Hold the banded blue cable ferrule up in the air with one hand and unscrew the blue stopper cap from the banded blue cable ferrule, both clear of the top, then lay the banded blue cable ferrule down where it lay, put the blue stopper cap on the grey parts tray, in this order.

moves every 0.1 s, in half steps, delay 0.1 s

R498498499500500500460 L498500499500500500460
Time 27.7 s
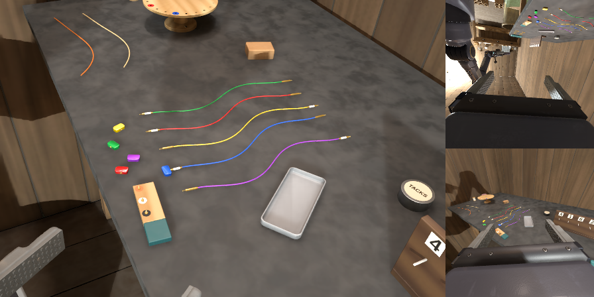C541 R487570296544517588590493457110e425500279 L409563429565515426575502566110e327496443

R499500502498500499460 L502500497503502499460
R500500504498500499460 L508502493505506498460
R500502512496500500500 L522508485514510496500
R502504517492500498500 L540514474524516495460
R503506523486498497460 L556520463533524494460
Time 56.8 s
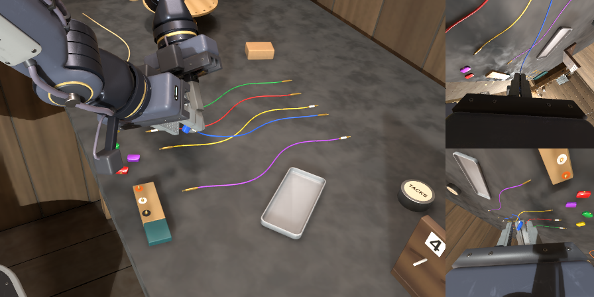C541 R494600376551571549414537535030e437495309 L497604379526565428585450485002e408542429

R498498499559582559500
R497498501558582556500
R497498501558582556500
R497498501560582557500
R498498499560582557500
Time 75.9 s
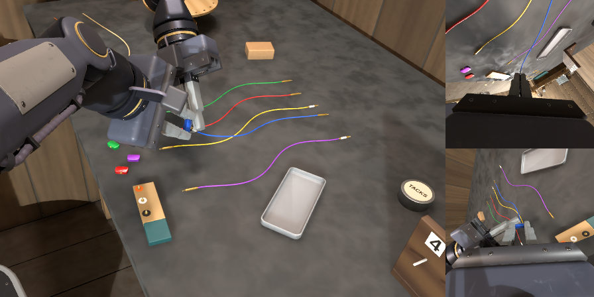C541 R494600376550571549490561421019e457534274 L497604379526565428585450485002e408542429

R497498501441416441500
R497496501441416441500
R497498501441416441500
R497498501441416441500e481454533
R497498501440418443500
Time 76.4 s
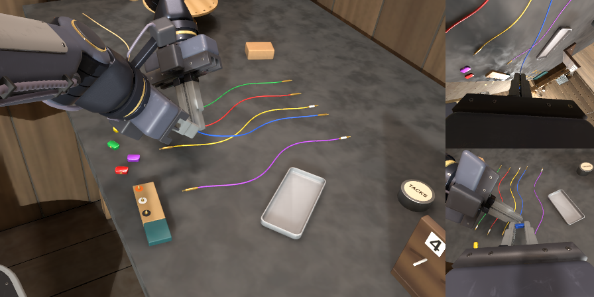C541 R494600376551571549573495432019e451518282 L497604379526565428585450485002e408542429

R497498501440418443500
R497498501442418444500
R497498501440416443500
R497498501441416441500e486476529
R497498501443418442500
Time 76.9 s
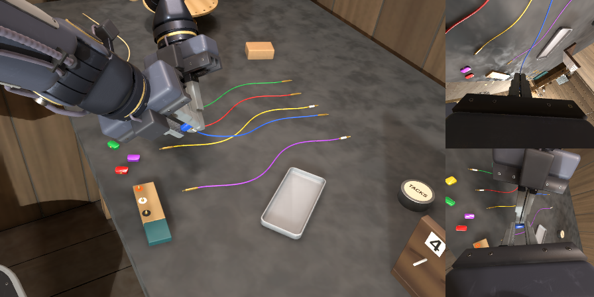C541 R494600376551571549573434519019e446506292 L497604379526564428585450485002e408542429

R497498501440416443500
R497498501440418443500
R496498502439416440500
R497500501440418443500
R497498501440418443500
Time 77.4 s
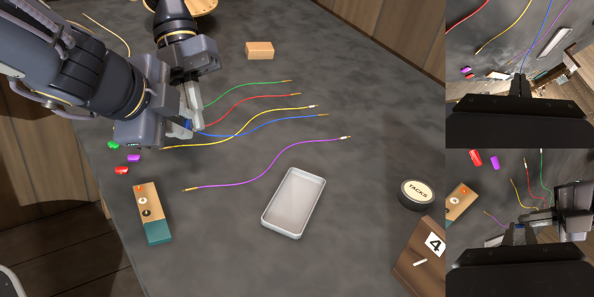C541 R494600376551570550491447584019e441500300 L497604379525564428585450485002e408542429

R497498501441416441500
R496500500441416441500
R497500501442420444500
R497498501440418443500
R497498501440418443500
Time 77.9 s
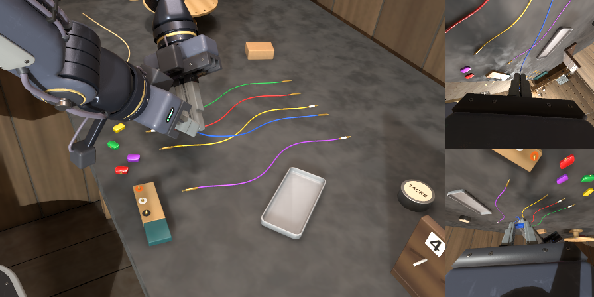C541 R494600376550571550419520555019e438497307 L497604379525565428585450485002e408542429

R497498501441416441500e495494518
R497498501441416441500
R498498499443420442500
R497498501454436456500
R497498501466452467511
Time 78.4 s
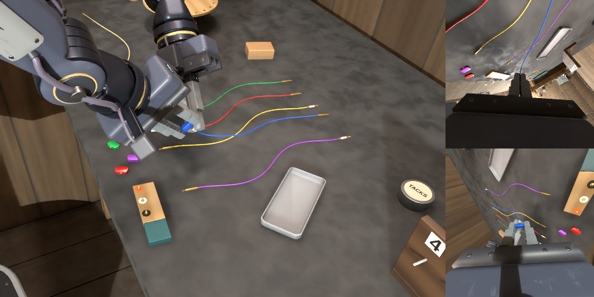C541 R494600376550571549437569464019e435494312 L497604379526565428585450485002e408542429

R497498501484476484500
R497500501496494495500
hold
hold
hold
